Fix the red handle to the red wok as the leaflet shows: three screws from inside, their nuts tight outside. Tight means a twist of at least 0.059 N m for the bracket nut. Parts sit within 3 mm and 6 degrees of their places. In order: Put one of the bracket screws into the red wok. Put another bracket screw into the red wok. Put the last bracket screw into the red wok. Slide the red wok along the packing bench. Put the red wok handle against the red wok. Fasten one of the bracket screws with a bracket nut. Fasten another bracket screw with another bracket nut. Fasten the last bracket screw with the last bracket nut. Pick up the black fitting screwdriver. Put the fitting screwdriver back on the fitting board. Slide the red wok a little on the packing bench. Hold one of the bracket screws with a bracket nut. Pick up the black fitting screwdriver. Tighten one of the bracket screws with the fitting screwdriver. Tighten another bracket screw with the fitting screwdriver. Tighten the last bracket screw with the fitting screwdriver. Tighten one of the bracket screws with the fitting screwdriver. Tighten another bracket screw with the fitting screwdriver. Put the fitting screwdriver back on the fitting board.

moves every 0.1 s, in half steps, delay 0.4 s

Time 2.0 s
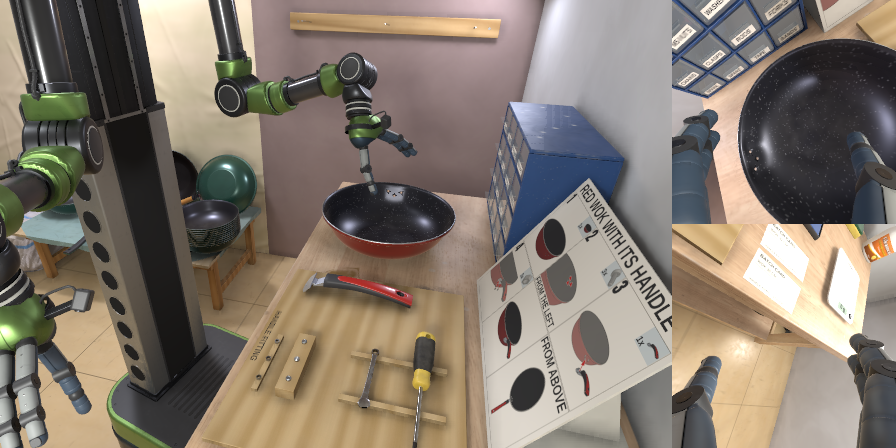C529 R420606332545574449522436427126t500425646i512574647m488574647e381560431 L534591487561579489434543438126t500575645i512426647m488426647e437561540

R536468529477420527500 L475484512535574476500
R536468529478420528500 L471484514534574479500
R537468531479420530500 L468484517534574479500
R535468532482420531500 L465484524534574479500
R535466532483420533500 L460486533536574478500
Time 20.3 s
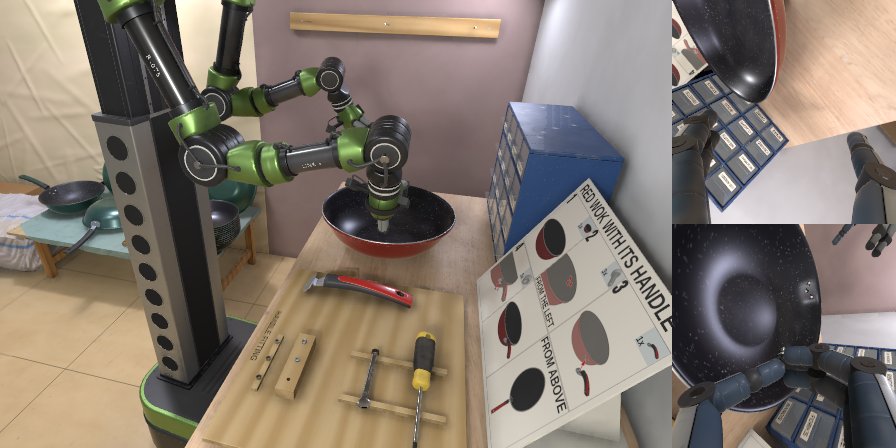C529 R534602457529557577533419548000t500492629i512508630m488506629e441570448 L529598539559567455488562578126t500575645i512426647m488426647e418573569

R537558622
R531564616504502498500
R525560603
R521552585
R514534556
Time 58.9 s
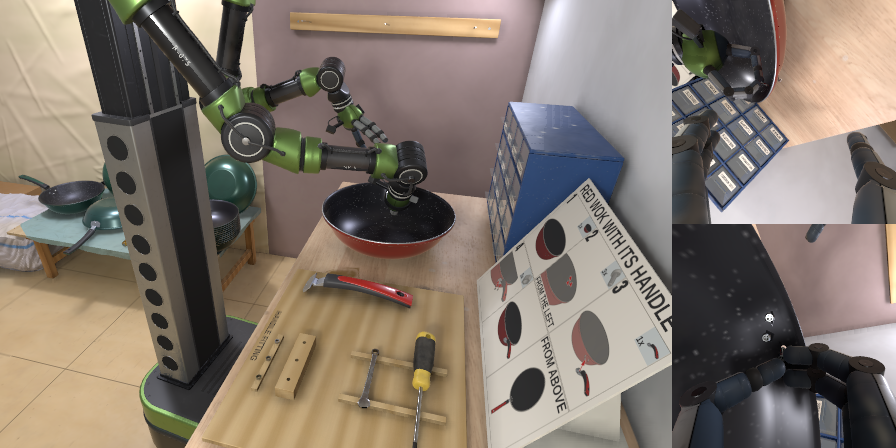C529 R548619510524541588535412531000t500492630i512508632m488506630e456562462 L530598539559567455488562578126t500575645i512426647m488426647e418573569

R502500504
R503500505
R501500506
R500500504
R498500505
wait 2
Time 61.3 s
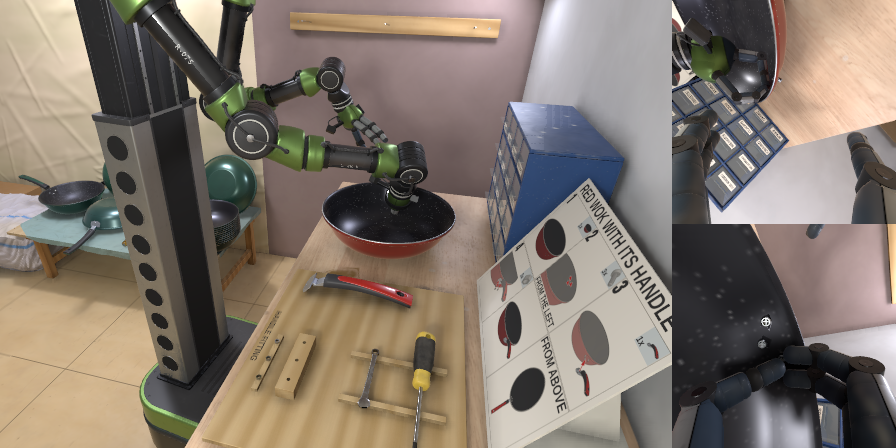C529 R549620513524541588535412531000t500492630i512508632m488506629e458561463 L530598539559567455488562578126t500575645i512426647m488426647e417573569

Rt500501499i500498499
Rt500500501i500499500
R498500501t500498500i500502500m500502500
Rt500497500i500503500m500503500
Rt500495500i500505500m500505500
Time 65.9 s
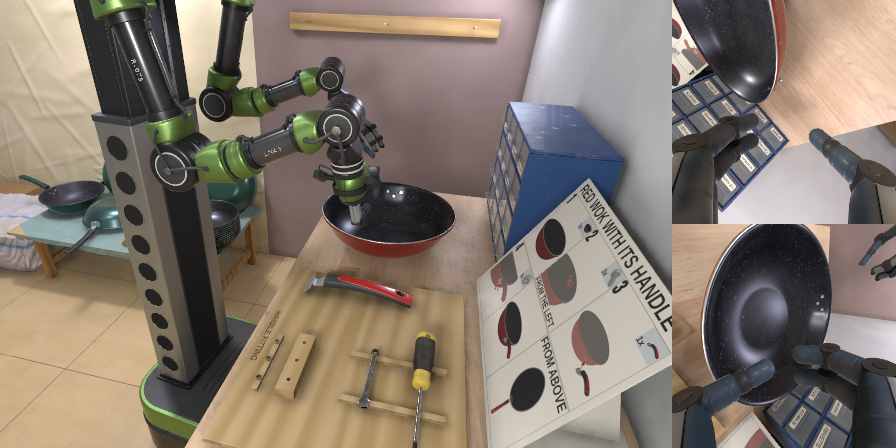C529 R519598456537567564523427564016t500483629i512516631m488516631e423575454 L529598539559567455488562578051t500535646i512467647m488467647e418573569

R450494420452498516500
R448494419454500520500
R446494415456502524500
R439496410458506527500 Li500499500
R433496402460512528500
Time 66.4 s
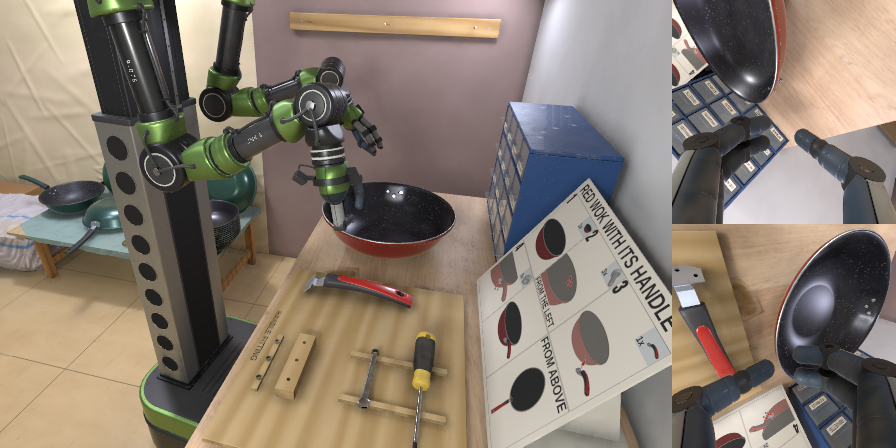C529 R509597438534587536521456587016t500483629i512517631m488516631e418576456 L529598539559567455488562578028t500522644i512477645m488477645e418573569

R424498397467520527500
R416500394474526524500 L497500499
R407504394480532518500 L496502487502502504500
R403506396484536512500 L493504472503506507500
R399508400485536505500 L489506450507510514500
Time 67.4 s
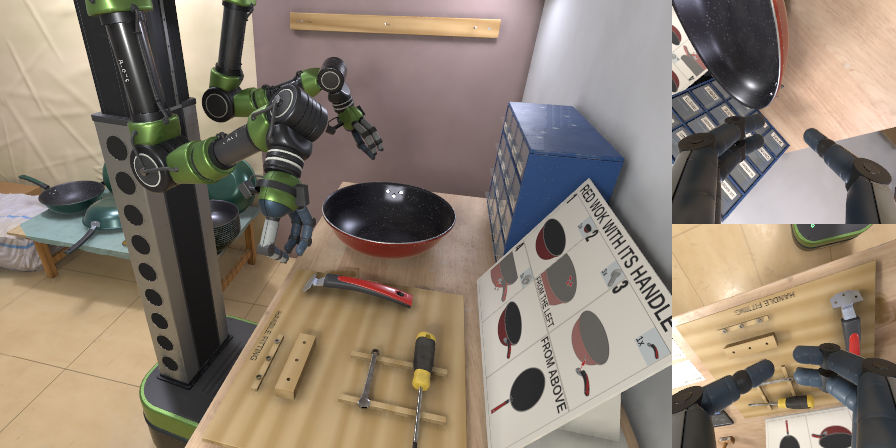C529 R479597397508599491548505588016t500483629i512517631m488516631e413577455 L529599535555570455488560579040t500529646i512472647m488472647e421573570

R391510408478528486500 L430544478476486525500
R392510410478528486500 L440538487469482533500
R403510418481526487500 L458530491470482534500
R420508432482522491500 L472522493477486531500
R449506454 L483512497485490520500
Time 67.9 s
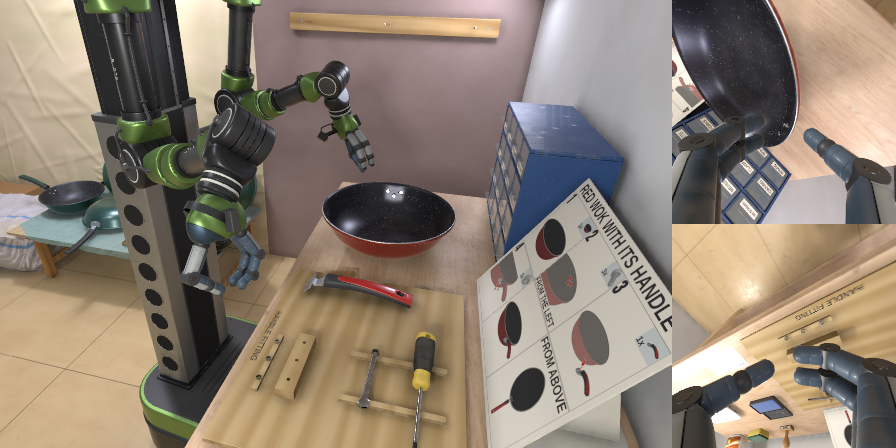C529 R457599378511597477566510575016t500483629i512517631m488516631e405577461 L520604521543579456484555582040t500529646i512472647m488472647e427575573

hold
R489500492
hold
L499500503
hold
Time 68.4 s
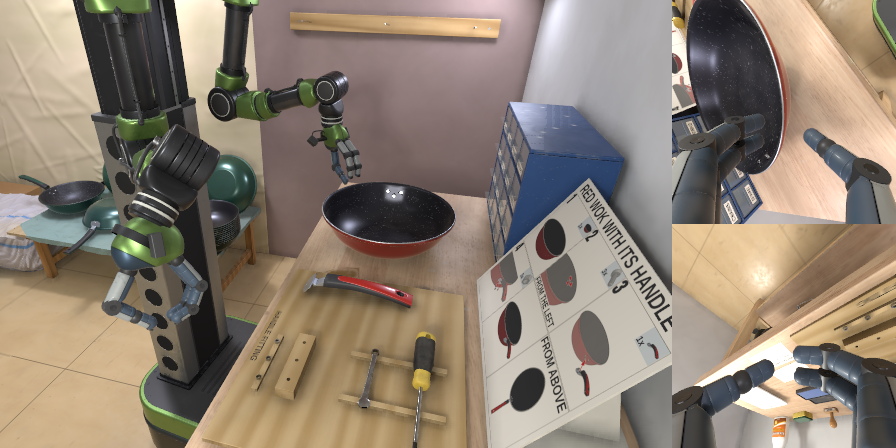C529 R439601362514592463578513562016t500483629i512517631m488516631e403577464 L511610519533578447463563569040t500529646i512472647m488472647e423574573

R498500501
hold
hold
R499500503
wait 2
L502508495501500502500t500494500i500505500m500505500
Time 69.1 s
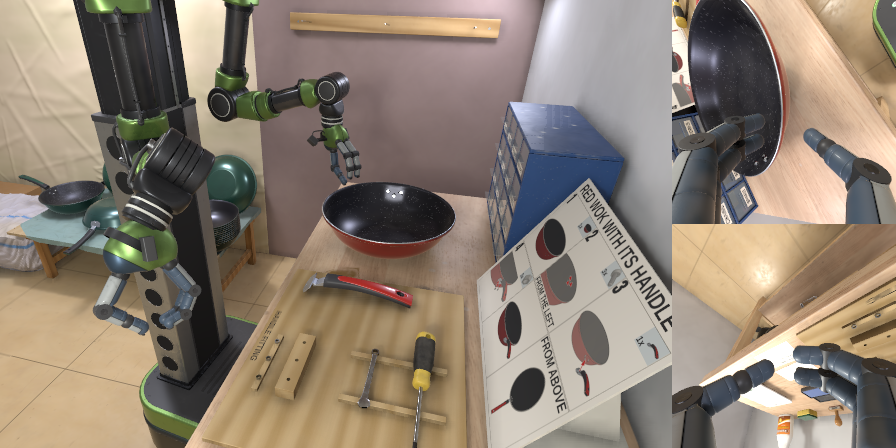C529 R438601361514591462578514561016t500483629i512517631m488516631e403577464 L511610519532578446461563568040t500529646i512472647m488472647e423574573

L507520488
L509528482i500505500m500505500
L512530479501500502500t500497499i500502499
L512530479t500492497i500506498m500506498
L510528480t500497499i500502499m500502499
L507522488t500493498i500505499m500505498
Lt500491497i500507498m500507498
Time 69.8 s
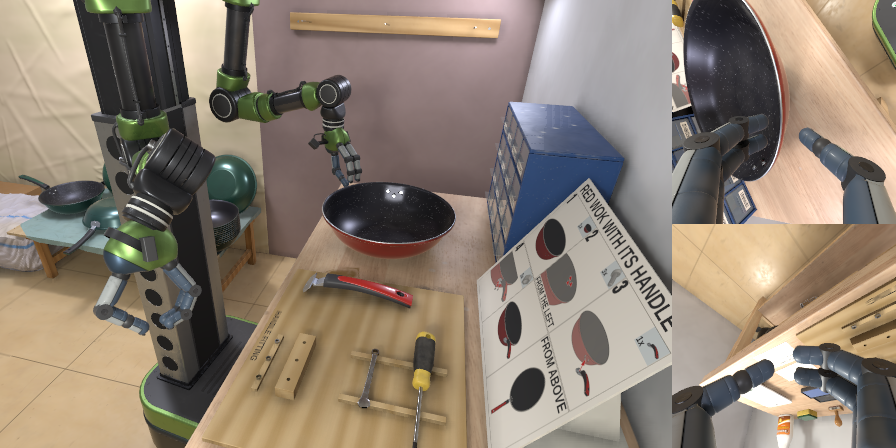C529 R438601361514591462578514561016t500483629i512517631m488516631e403577464 L511612517531578446461562568030t500524646i512477647m488476647e425574573

Lt500504501i500499501m500499501
hold
Lt500502503i500499502m500499502
Lt500498501i500503501m500503501
hold
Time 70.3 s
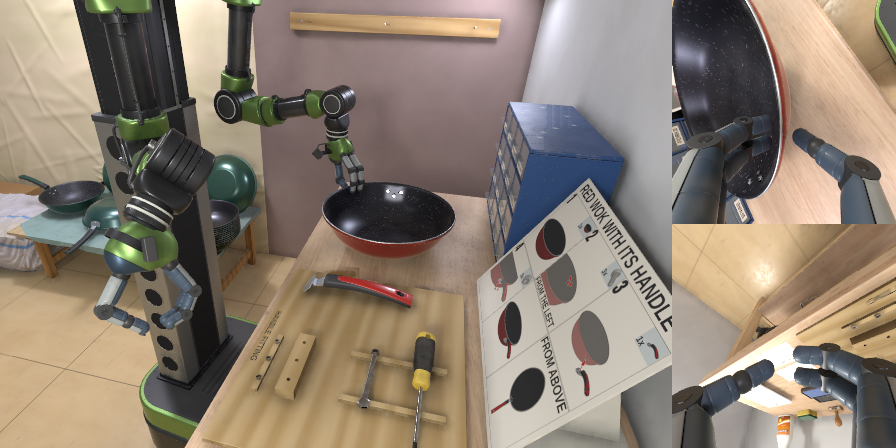C529 R438601361514591462578514561016t500483629i512517631m488516631e403577464 L514617514531579447460562568019t500517644i512481645m488481645e428575572

Lt500496500i500504500m500505500
Lt500496500i500505500m500505500
Lt500496500i500505500m500505500
Lt500496500i500505500m500505500
Lt500496500i500505500m500505500
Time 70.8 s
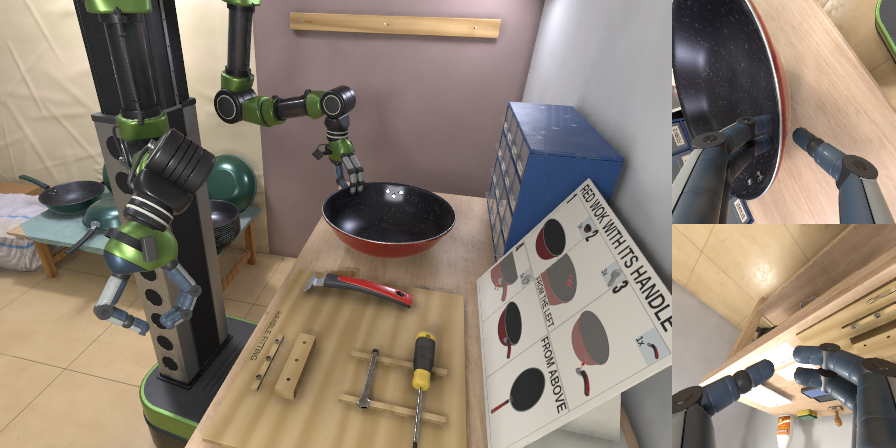C529 R438601361514591462578514561016t500483629i512517631m488516631e403577464 L514618514531579447461562568017t500517645i512483647m488483647e428575572

Lt500496500i500505500m500505500
Lt500496500i500505500m500505500
Lt500496501i500500499m500501500
Lt500497498i500504498m500504498
Lt500490494i500509495m500509495
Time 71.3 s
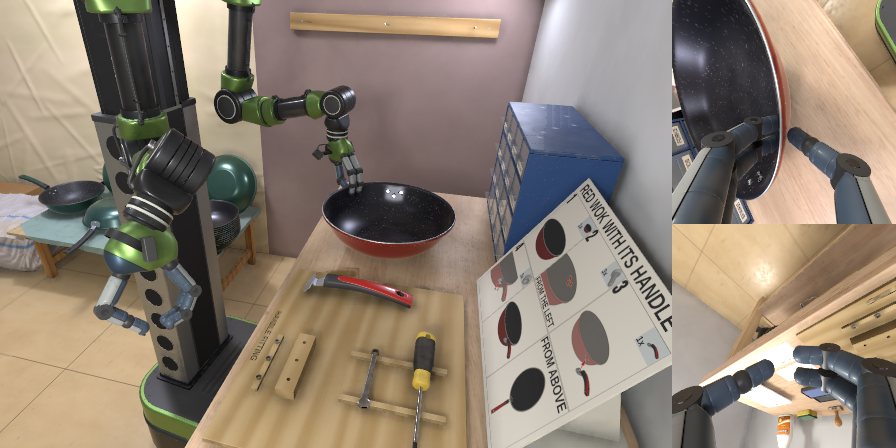C529 R438601361514591462578514561016t500483629i512517631m488516631e403577464 L514618514531579447461562568006t500512645i512489647m488489647e428575572

Lt500484490i500515493m500515492
L498498501t500484491i500515493m500515493
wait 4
L495496504
hold
L495496504
hold
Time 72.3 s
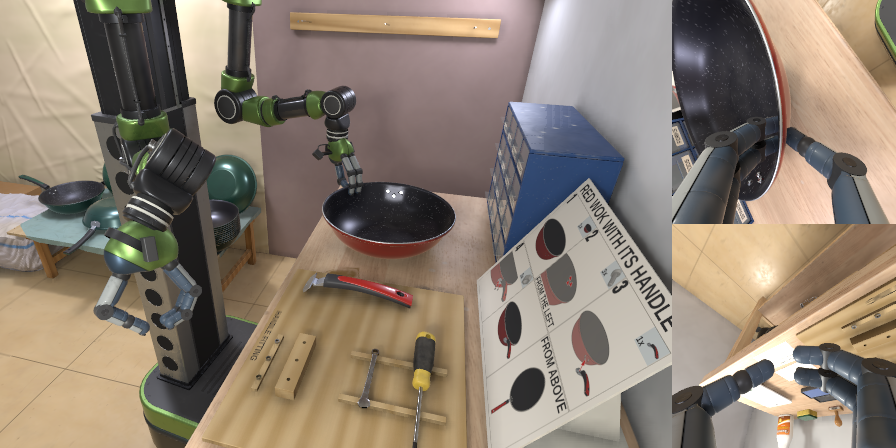C529 R438601361514591462578514561016t500483629i512517631m488516631e403577464 L514618513531579447460562568000t500508644i512492646m488493646e428575572

L496496502
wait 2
L497494526500506500500
L493494550500510500500
L476494569500506500500
L455496573500498500500
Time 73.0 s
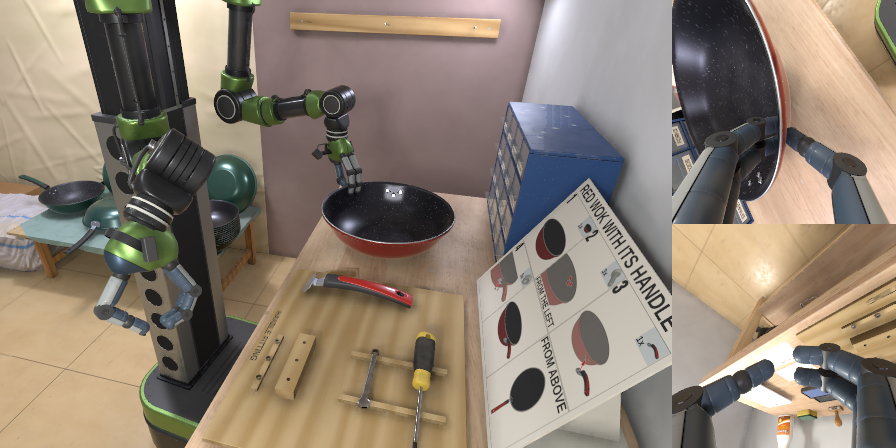C529 R438601361514591462578514561016t500483629i512517631m488516631e403577464 L513618514531579447460562568000t500508644i512492646m488493646e428575572

L434496565500486500500
L420496554500478500500
L408496540500474500500
L405498528500470500500
L401498516500466500500
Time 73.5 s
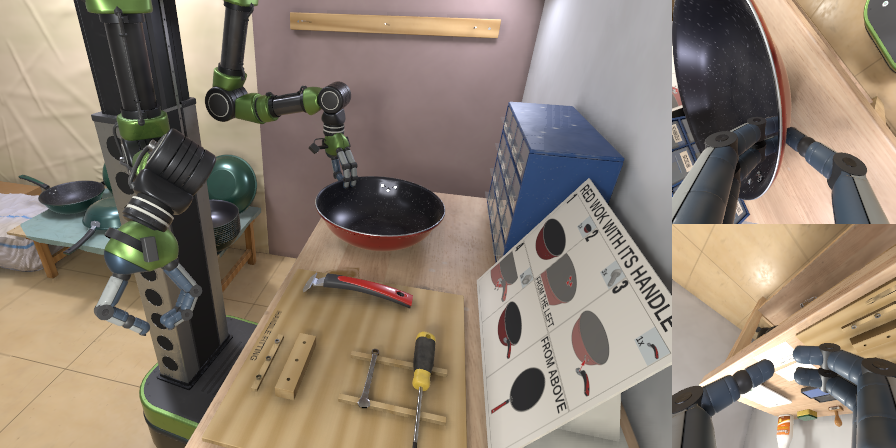C529 R438601361514591462578514561016t500483629i512517631m488516631e403577465 L509617524529579446462562569000t500508644i512492646m488493646e421573572

L401498508500464500500
L406496499500466500500
L413498491500466500500
L422498485500468500500
L428498479498468501500
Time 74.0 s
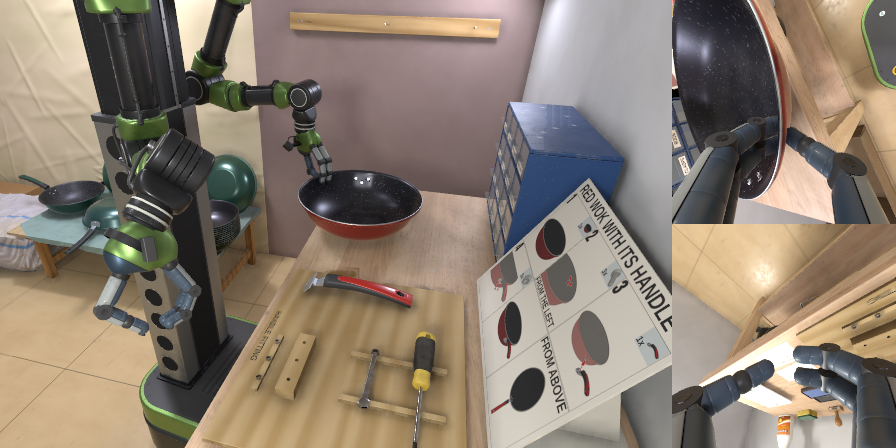C529 R438601361514591462578514561016t500483629i512517631m488516631e403577464 L491617530540579453449561560000t500508644i512492646m488493646e403564582

L432498473498468501500
L430498465498466501500
L428500457500462500500t500485493m500515493
L427498446500458500500
L427498435500456500500
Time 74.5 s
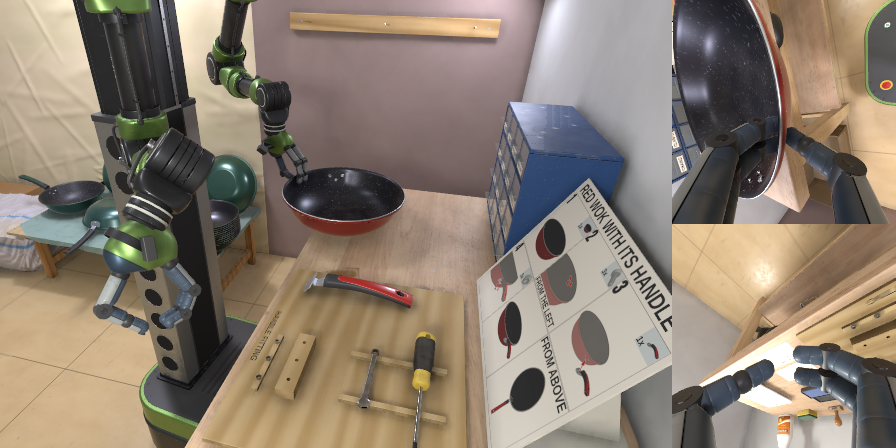C529 R438601361514591462578514561016t500483629i512517631m488516631e403577464 L475617528550579464437562547000t500508644i512492646m488493646e413556612

L431498427498454501500
L437498419498452501500
L448498414500452500500
L457496410501452502500
L468496407501452502500
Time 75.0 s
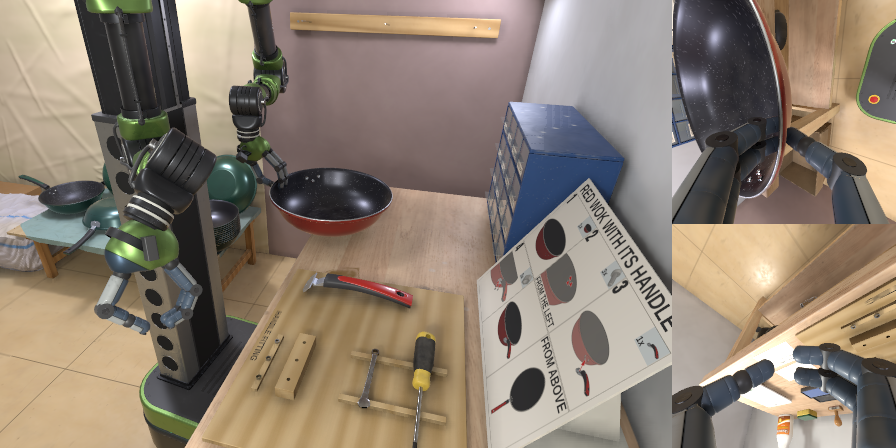C529 R438601361513591462578514561016t500483629i512517631m488516631e403577464 L462617518558579479426562527000t500508644i512492646m488493646e449563613

L480496403498450501500
L491498402498450501500
L500496402498452501500
L509496404500452500500
L517496407500452500500
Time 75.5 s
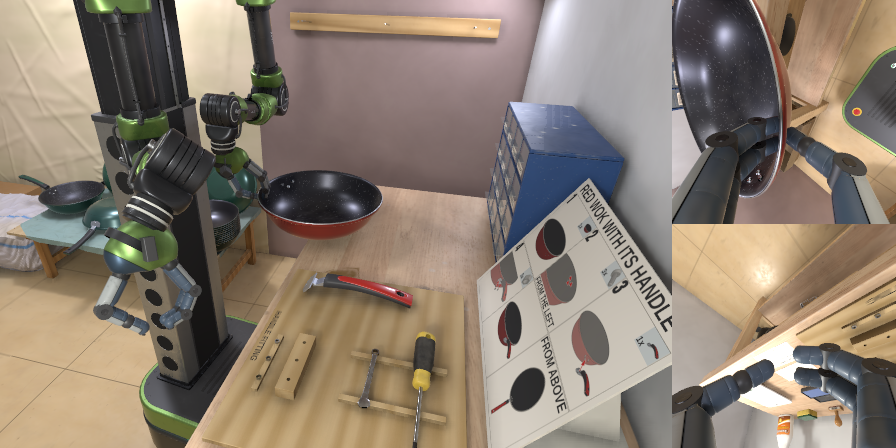C529 R438601361514591462578514561016t500483629i512517631m488516631e403577464 L453617502562579497421562504000t500508644i512492646m488493646e451574586

L527496409500452500500
L535496412498452501500
L544496417497452499500
L551498422499452498500
L559498425499452498500
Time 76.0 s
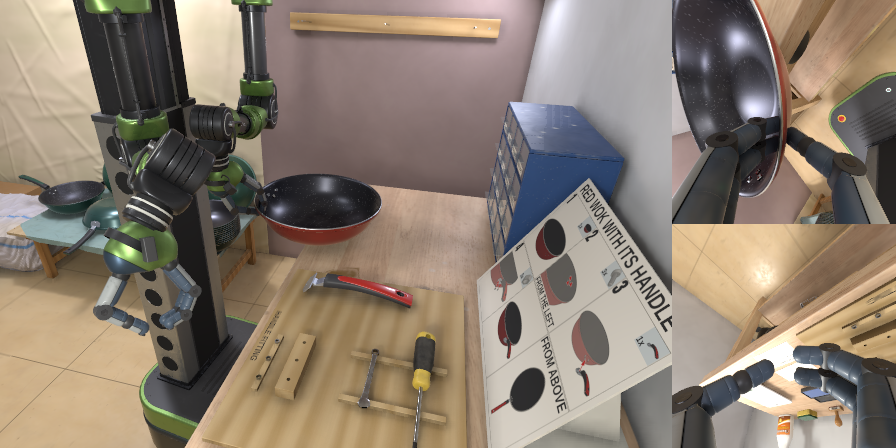C529 R438601361514591462578514561016t500483629i512517631m488516631e403577464 L454617481558579521426562474000t500508644i512493646m488493646e446577561

L566498430500452500500
L572496437498452501500
L576498441497452499500
L579498448497452499500
L582498454499450498500
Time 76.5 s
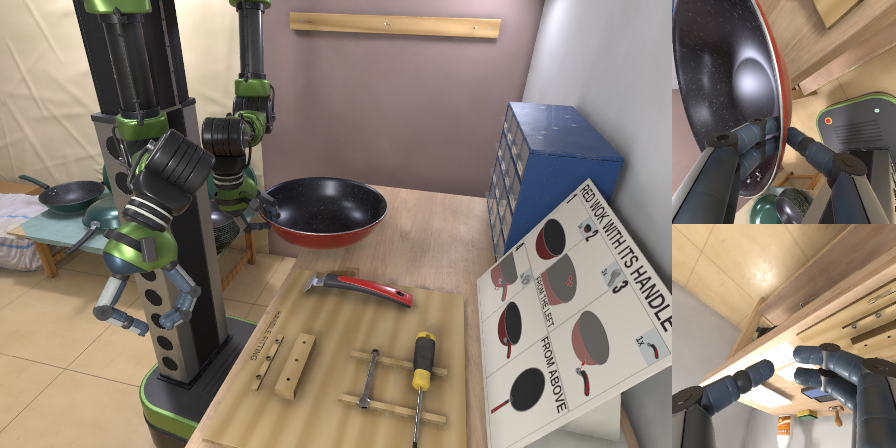C529 R438601361514591462578514561016t500483629i512517631m488516631e403577464 L464617464548579539439562451000t500508644i512493646m488493646e446574539

L586498461500450500500i500512495m500516492
L590498466500452500500
L588498471499454498500
L585498474499456498500
L566498484497466499500
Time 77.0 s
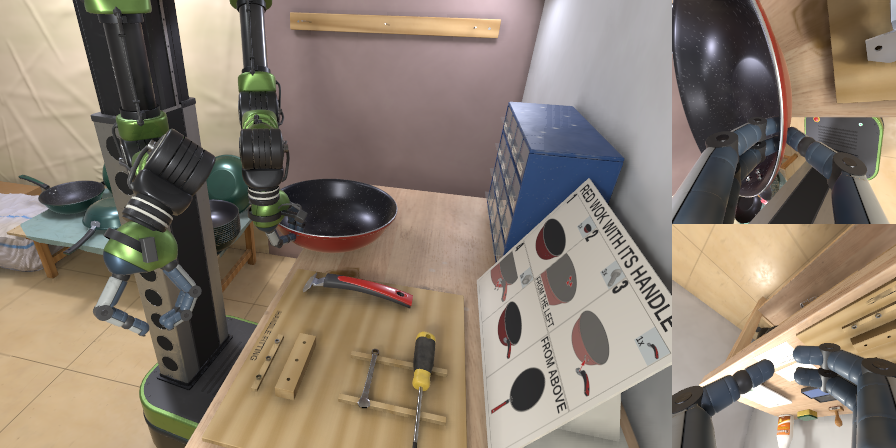C529 R438601361514591462578514561016t500483629i512517631m488516631e403577465 L478617454534579552457562434000t500508644i512493646m488493646e453568522

L539498493
L515498499
hold
hold
hold
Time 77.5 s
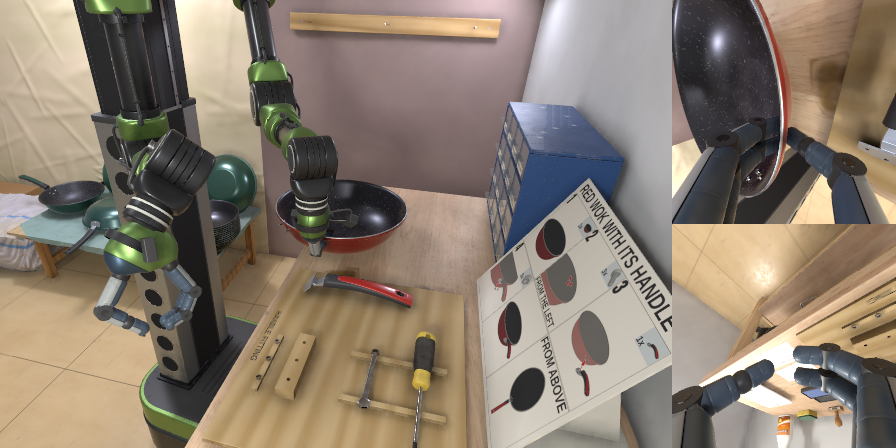C529 R438601361514591462578514561016t500483629i512517631m488516631e403577465 L496617447514579560481562424000t500508644i512493646m488493646e463559510

hold
hold
L499500503
hold
hold
hold
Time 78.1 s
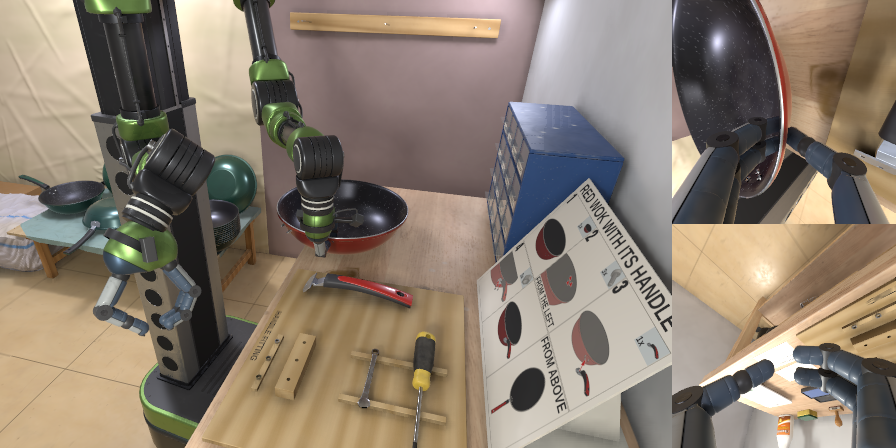C529 R438601361514591462578514561016t500483629i512517631m488516631e403577465 L497617447514579560483561423000t500508644i512493646m488493646e464559509

L500498504
R498498505 L501498506 B500499500
R500498509 L502498508 B500497500
R502498513 L502498513 B500495500
R501498515 L501498515 B501494500
R502498519 L502496519 B501492500
R505498524 L504496522 B501491501
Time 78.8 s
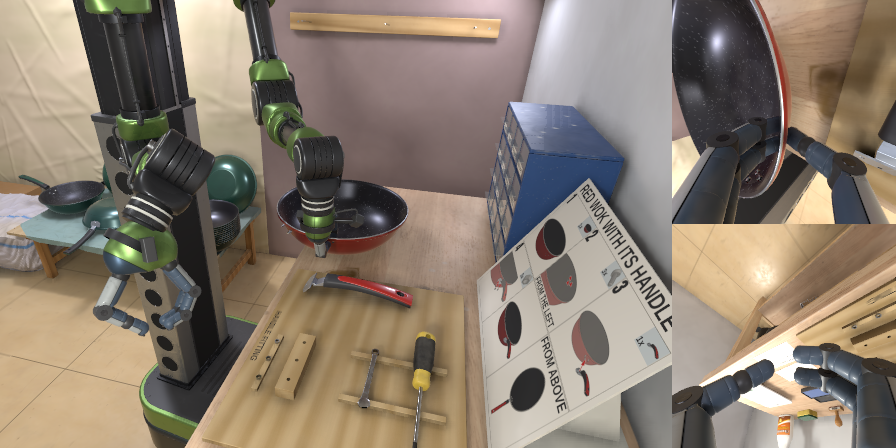C529 R438601361514591462578514561016t500483629i512517631m488516631e403577465 L497618447514579560482561423000t500508644i512493646m488493646e464559509

R505500529 L506496526 B501489501
R505500533 L506498530 B501488501
R506498535 L508498534 B501487500
R507498537499502498500 L508498536 B501486500
R506498539 L507496539 B502485501
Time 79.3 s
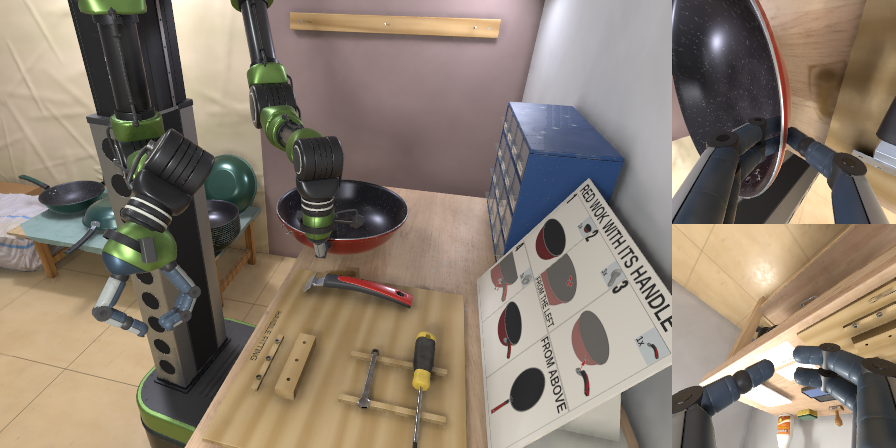C529 R438601360514591462578514561016t500483629i512517631m488516631e400577463 L497618446514579560483561423000t500508644i512493646m488493646e463560508

R507500543 L508496540 B502484501
R509498542 L508498540 B502484501
R510498544 L509498542 B501483501
R508498545 L509498542 B501483501
R506498544 L509496542 B501484501
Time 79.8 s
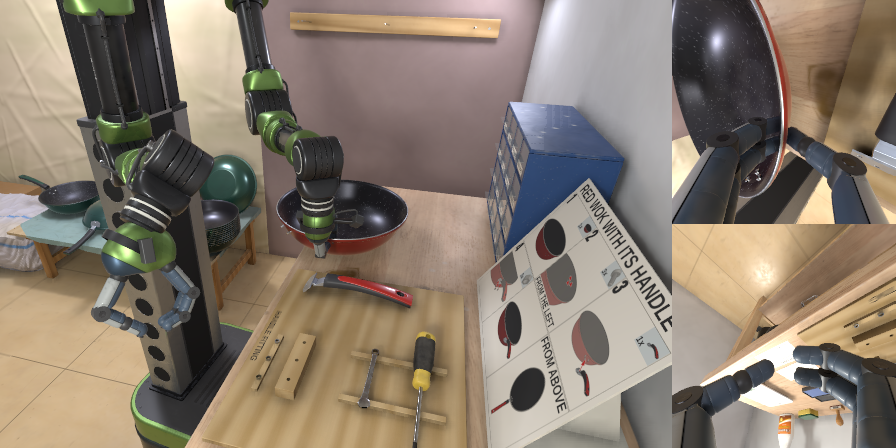C529 R438601360514591461579514560016t500483629i512517631m488516631e395576460 L497618446513579560483561423000t500508644i512493646m488493646e460564507

R506498544 L509498542 B502484501
R509498542 L509498542 B502484501
R508498540 L508498540 B502485501
R507498539 L509498538502500499500 B501486501
R507498537 L507498537 B501487500
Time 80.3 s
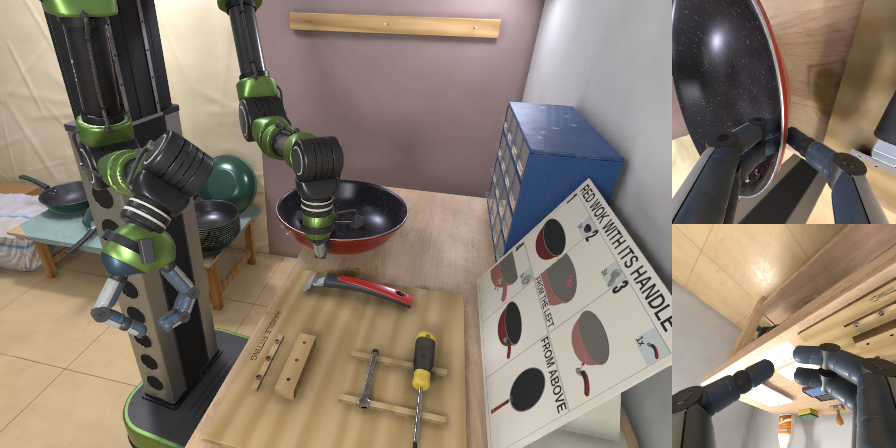C529 R438601360514591461579513560016t500483629i512517631m488516631e388575454 L496618446513579560483561423000t500508644i512493646m488493646e457567505

R504498536 L506498535 B501489500
R504498531 L504498531 B501490501
R505498529 L507498528 B501491501
R504498522 L506498522 B501492501
R504498518 L504498518 B501494500
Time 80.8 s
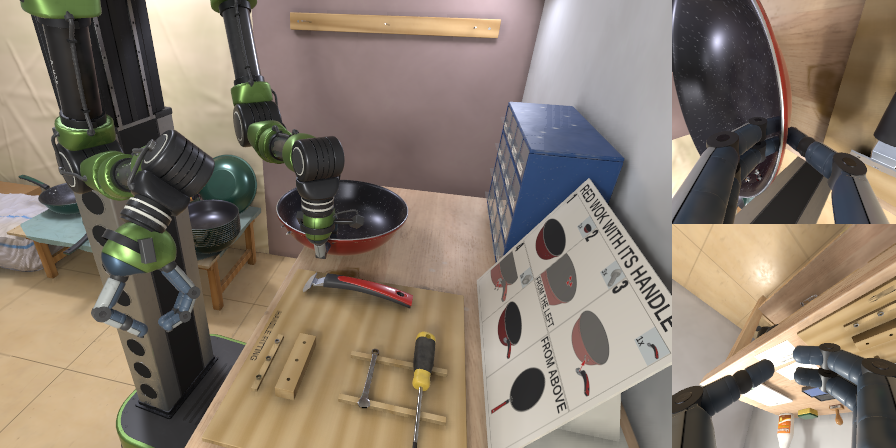C529 R438601360514591461578513560016t500483629i512517631m488516631e381574448 L497618446513579560483561423000t500508644i512493646m488493646e454570504

R502498514 L502498514 B500496500
hold
hold
hold
hold
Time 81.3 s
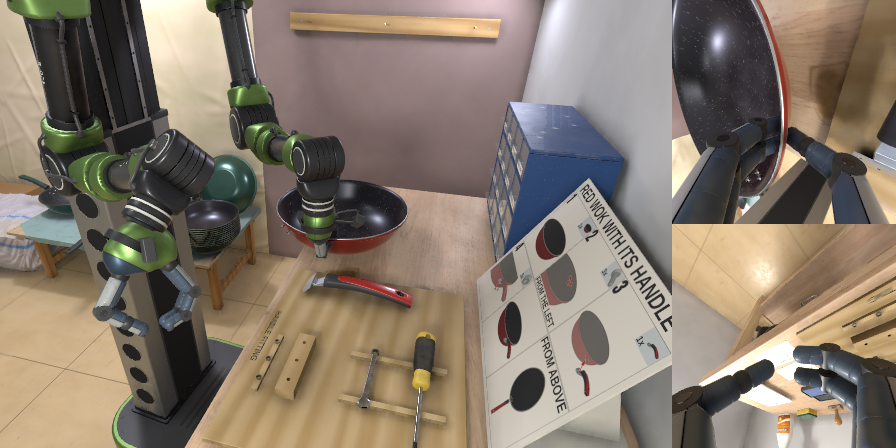C529 R438601360514591461578513561016t500483629i512517631m488516631e378574444 L497618447513579560483562423000t500508644i512493646m488493646e452571503

L499498503
hold
hold
hold
hold
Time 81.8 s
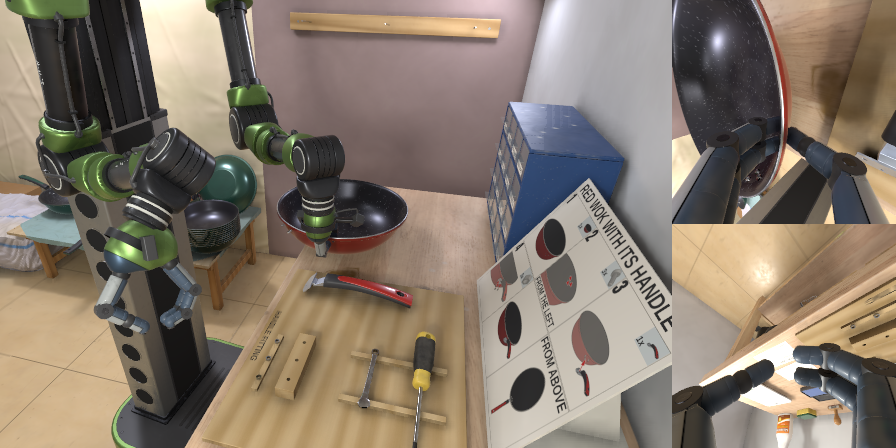C529 R438601361514591462578513561016t500483629i512517631m488516631e377574443 L497618447513579560484562423000t500508644i512493646m488493646e452572503

Lt500492496i500507497m500510495
Lt500499500i500501500m500501500
Lt500501500i500499500m500499500
Lt500502500i500497500m500497500
L499500503t500503500i500496500m500496500
Lt500507500i500492500m500491500
Lt500510500i500491500m500491500
Lt500507500
Lm500496500
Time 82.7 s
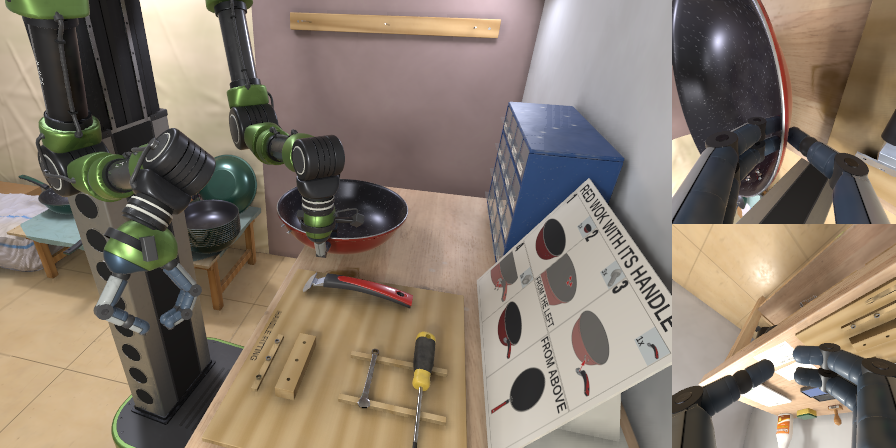C529 R438601361514591462578513561016t500483629i512517631m488516631e377574443 L497617447513579560484562423002t500511645i512492646m488491647e452572503

hold
R504500505504498498500 L496492497t500507501i500492501m500492500
R516506510511496499500 L497480488t500516501i500483501m500484500
R533512517523492498500 L494468478t500518500i500481500m500482500
R550518525535488494500 L493460472
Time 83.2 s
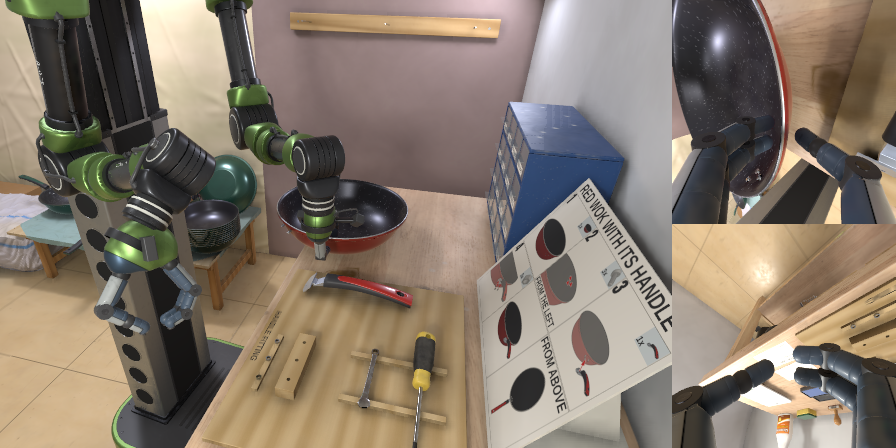C529 R438601361514591462578513561016t500483629i512517631m488516631e377574443 L497618447513579560484562423021t500520645i512482646m488482647e452572503

R560520533545480492500 L495460471500506500500t500501500i500498500m500498500
R565520538550472489500 L501464471499516498500t500498500i500502500
R564516540551466486500 L506468471498530496500t500497500
R558514543552464484500 L513466467497546495500
R550514545550460480500 L521466461499562494500
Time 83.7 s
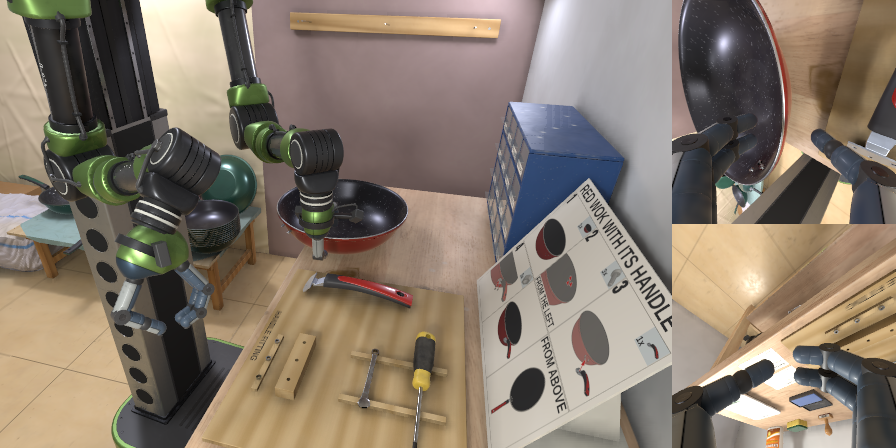C529 R444604364518595475576503565016t500483629i512517631m488516631e381575441 L496613444513579560484562423057t500537645i512464647m488464647e452571500

R543514548549460477500 L526468457499574494500
R535516550546460476500 L528472453501580493500
R531516554544460472500 L531476454503584492500
R527518560546462471500 L533482458505584493500
R522518569547464468500 L535490461508584494500
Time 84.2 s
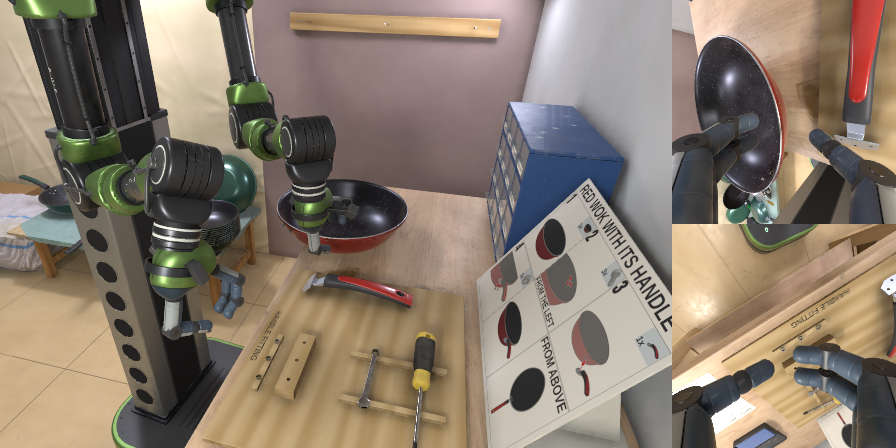C529 R457608373528595515557471577016t500483629i512517631m488516631e390577435 L499606436532578553465562430051t500535645i512466647m488467647e453569496

R519516575549466468500 L535496463508584494500
R516514583550468469500 L534502464509584496500
R512512590552468470500 L534506466511584495500
R510510595553470472500 L534508468512584497500
R506506599554472474500 L533510471513584496500
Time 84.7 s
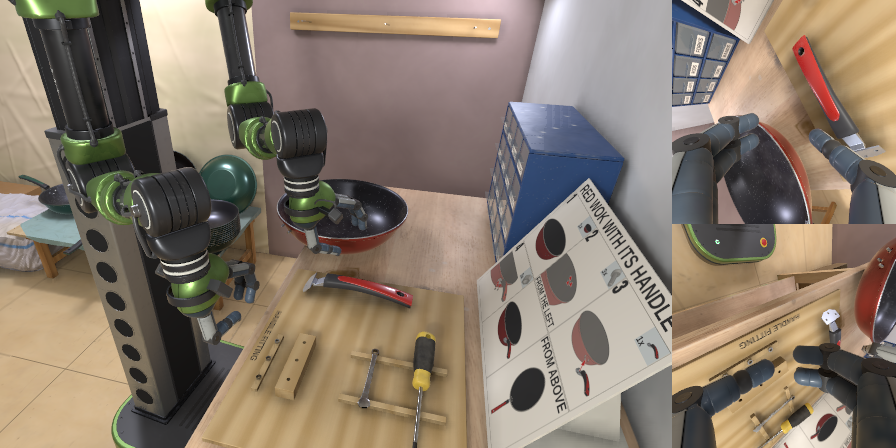C529 R463611386536577553527437573016t500483629i512517631m488516631e393577433 L507602426560575528435566462051t500535645i512466647m488467647e452569495

R502502601555474476500 L532510474514584498500
R499498603558474478500 L530510474514584498500
R495492605559476480500 L527508478515584499500
R492490604560478482500 L524506480516584501500
R490486603561478484500 L521504483516584501500
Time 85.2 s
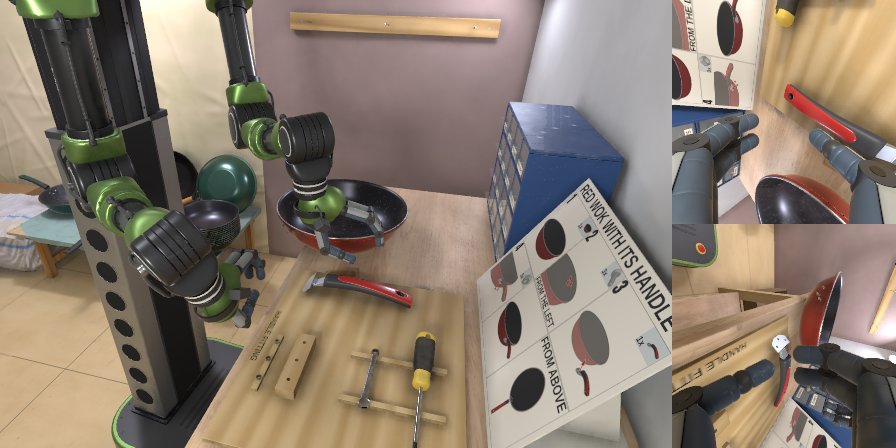C529 R466613405533545583498412548016t500483629i512517631m488516631e393577434 L514604418569572495428569509051t500535645i512466647m488467647e453569496

R487486602562480486500 L518502487516584501500
R484484601564484489500 L514502493519584502500
R484488601565490491500 L508500498519584502500
R487492602564500496500 L503502505520582504500
R494500598562512499500 L498506514520582504500
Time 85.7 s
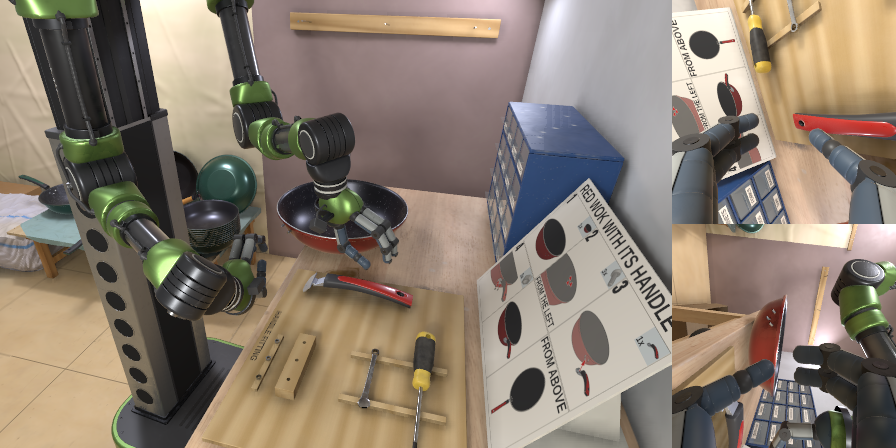C529 R465611424523507597482402511016t500483629i512517631m488516631e391577435 L519606413559574468445566551051t500535645i512466647m488467647e455569497

R501512590554526507500 L493512521522582505500
R510526575545538514500 L486518531522580505500
R517540554533550522500 L481524538522576505500
R520550532521556525500 L478528542520568506500
R519558513512560530500 L479528539518554505500
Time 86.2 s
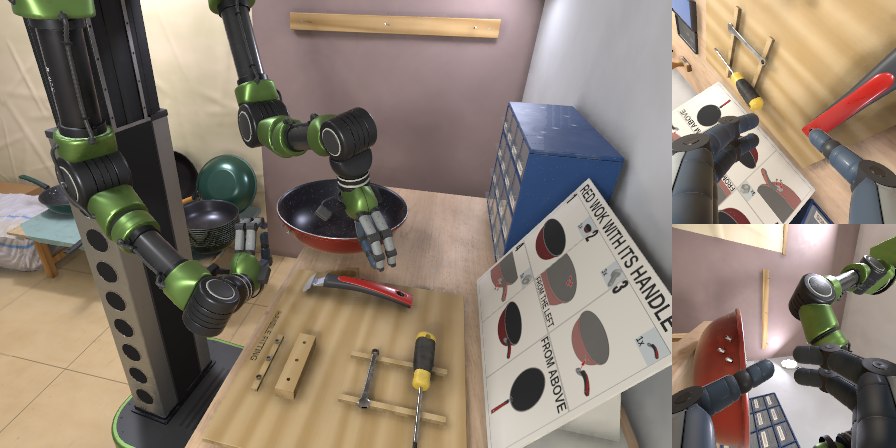C529 R463608445518458589475410463016t500483629i512517631m488516631e388576436 L520607413530581450488555582051t500535645i512466647m488467647e459568497

R515560495506560530500 L482522531513538505500
R512560483501558530500 L487514519508522503500
R507556477498550528500
R502546477495540522500
R499534480497530517500
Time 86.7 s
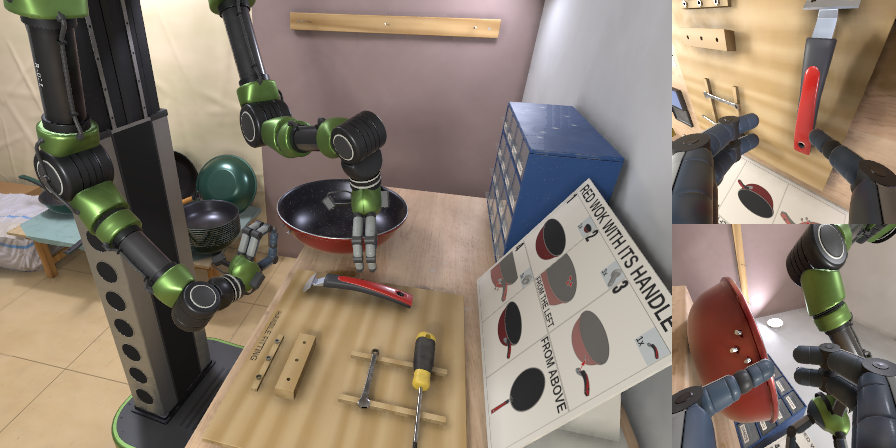C529 R468616453552447567472415455016t500483629i512517631m488516631e378574439 L516612420503589454527543586051t500535645i512466647m488467647e460568499

hold
hold
hold
hold
hold
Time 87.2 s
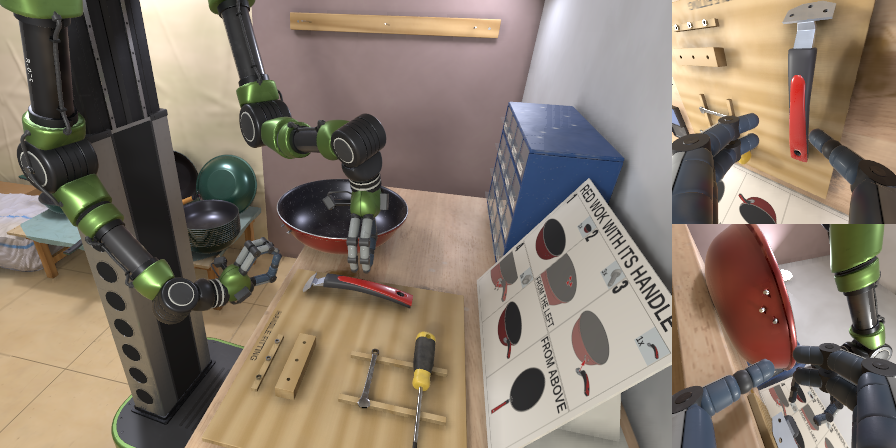C529 R469626448577458548474410464016t500483629i512517631m488516631e369571443 L515614421499590457533541585051t500535645i512466647m488467647e460569500

hold
hold
R499498503
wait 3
L500516500507498505500i500501500m500501500
L502534499513496514500t500493499i500506499m500506499
R499500503 L504548498517494516500t500497500i500504500m500504500
L504550500517494516500t500493499i500506499m500506499
L503548501514496511500t500484496i500513497m500513497
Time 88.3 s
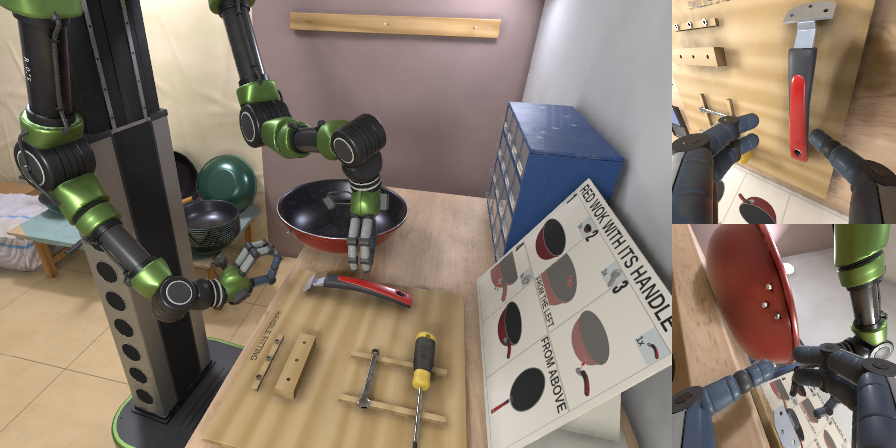C529 R470626448579459546474410464016t500483629i512517631m488516631e368571443 L515614421499590457533541585051t500535645i512466647m488467647e460569500

L501542502t500500501i500501500m500499500
L497528504t500504501i500497501m500497501
L496514502
hold
hold
